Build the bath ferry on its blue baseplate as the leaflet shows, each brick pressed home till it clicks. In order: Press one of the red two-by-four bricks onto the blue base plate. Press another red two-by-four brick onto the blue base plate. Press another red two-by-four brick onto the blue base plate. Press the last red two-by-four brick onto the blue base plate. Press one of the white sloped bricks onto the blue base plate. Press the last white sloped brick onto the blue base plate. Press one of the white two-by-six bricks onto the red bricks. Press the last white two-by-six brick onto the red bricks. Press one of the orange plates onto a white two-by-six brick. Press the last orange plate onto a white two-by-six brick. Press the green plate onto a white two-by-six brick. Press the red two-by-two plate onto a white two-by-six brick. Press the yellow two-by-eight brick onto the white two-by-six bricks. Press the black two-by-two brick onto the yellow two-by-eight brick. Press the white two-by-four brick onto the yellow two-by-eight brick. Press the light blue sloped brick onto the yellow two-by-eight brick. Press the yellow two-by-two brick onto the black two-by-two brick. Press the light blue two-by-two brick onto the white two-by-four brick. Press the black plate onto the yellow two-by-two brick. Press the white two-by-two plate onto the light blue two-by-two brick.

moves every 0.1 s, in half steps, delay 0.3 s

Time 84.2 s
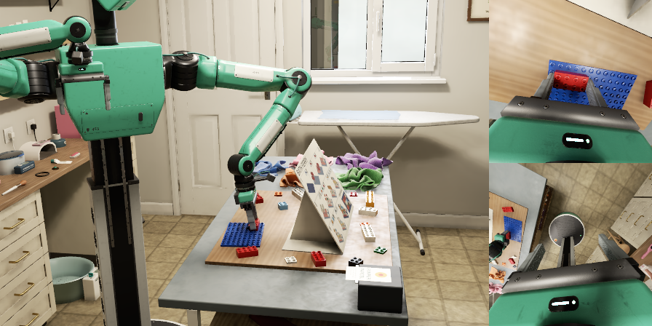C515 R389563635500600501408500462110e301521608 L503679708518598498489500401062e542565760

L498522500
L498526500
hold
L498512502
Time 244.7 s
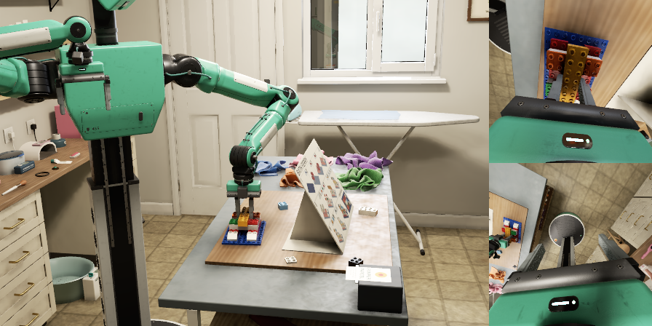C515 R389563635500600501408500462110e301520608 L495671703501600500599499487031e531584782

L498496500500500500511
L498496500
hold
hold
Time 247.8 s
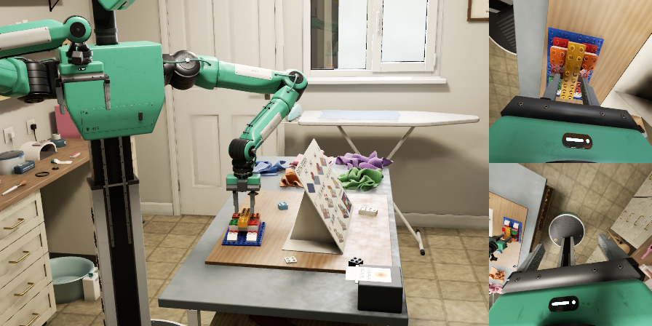C515 R389563635500600501408500462110e301520608 L495665703501600500599499488042e539568772

Le505490486
L498498502e506484479
L500496500500500498500e506484479
Le506484481
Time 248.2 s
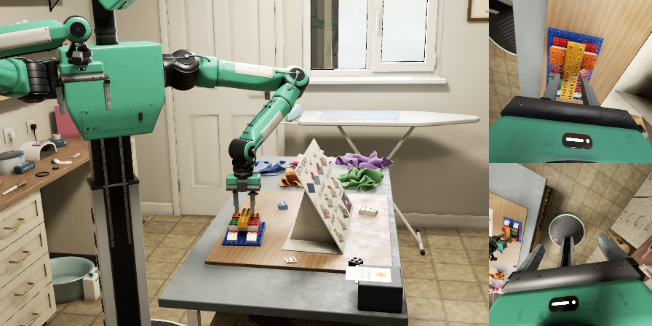C515 R389563635500600501408500462110e301520608 L495665703500600500599500487042e540565769

L498498502e504486482
Le503490484
hold
hold
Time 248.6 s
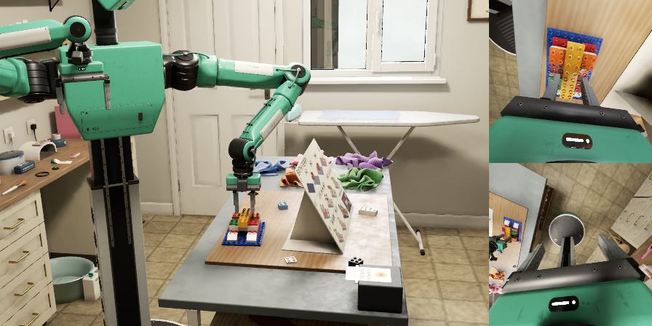C515 R389563635500600501408500462110e301520608 L495665703501600500599499487042e542562766

hold
hold
Le503492490
hold
Le504486482
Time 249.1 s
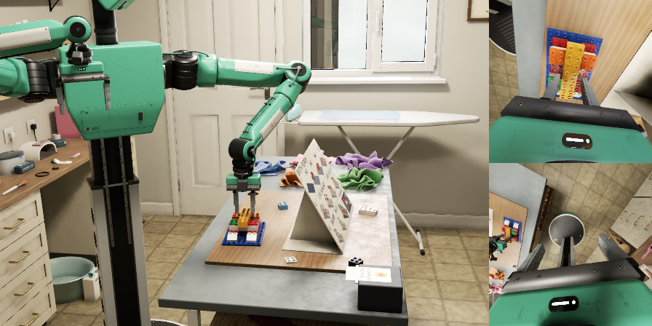C515 R389563635500600501408500462110e301520608 L495665703501600500599499487042e542560764

L498498502e504484478
Le504484480
L498498502
hold
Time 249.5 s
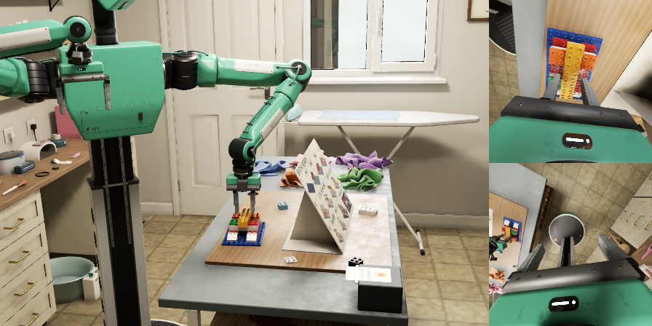C515 R389563635500600501408500462110e301520608 L495665703501600500599499487042e543558762

hold
hold
hold
L499490492
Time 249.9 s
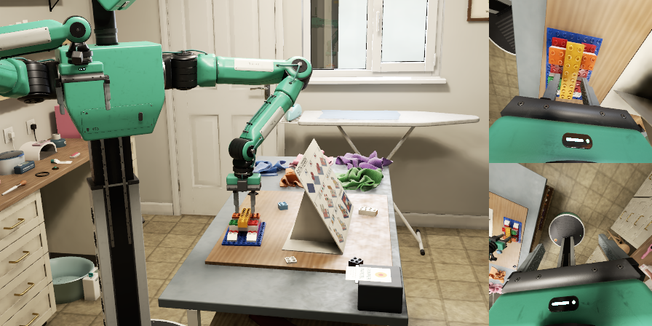C515 R389563635500600501408500462110e301520608 L495665703501600500599499488042e543556761

L498480478500502500500e499506494
L500464452502512500500e500512482
L504450427502524500500
L510438405502536500500
L515432392504546498500
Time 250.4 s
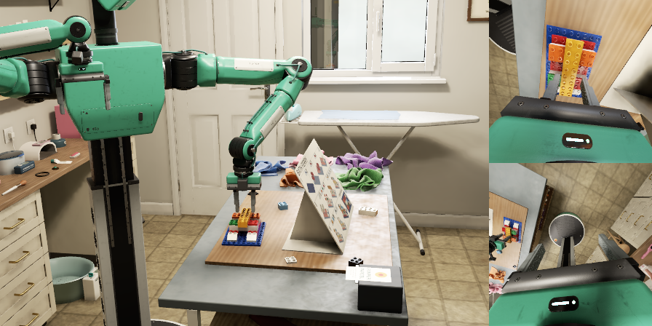C515 R389563635500600501408500462110e301520608 L495663700501600500599499487042e543557760

L518430388504552498500
L524430389504556498500e496470412
L535434391504560496500
L545438392504564496500
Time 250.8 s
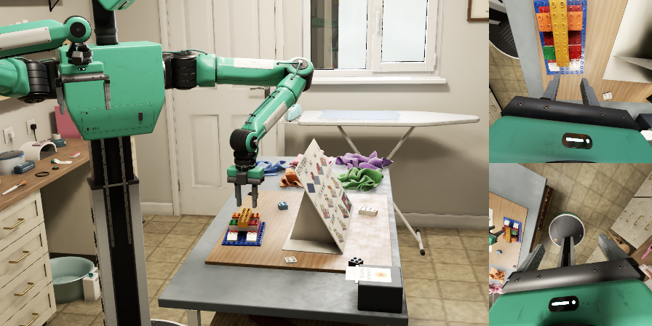C515 R389563635500600501408500462110e301520608 L497651682501600502593500463042e544555749

L559448398504566496500
L576458407504566496500e489478447
L595468419501568494500e490484457
L609478434501568494500e494492472
